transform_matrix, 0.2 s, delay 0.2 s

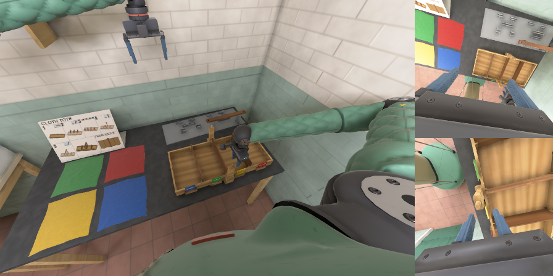R 466 -317 218, 0 0 -100, 100 -2 0, 40. L 794 -26 659, 0 0 -100, 0 -100 0, 110. Base. Head -20 48. Camera 138 -32 863, 62 -23 -75, -34 -94 0
right matrix: 0.022 1.000 0.001 0.466 1.000 -0.022 0.002 -0.317 0.002 0.001 -1.000 0.218; gripper: 0.040
left matrix: 1.000 0.000 -0.002 0.794 0.000 -1.000 0.002 -0.026 -0.002 -0.002 -1.000 0.659; gripper: 0.110
base: 0.000 0.000 0.000
head: -0.350 0.837

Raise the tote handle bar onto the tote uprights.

right matrix: 0.021 1.000 -0.001 0.524 1.000 -0.021 0.001 -0.342 0.001 -0.001 -1.000 0.251; gripper: 0.043
left matrix: 1.000 0.001 -0.003 0.796 0.001 -1.000 0.002 -0.026 -0.003 -0.002 -1.000 0.659
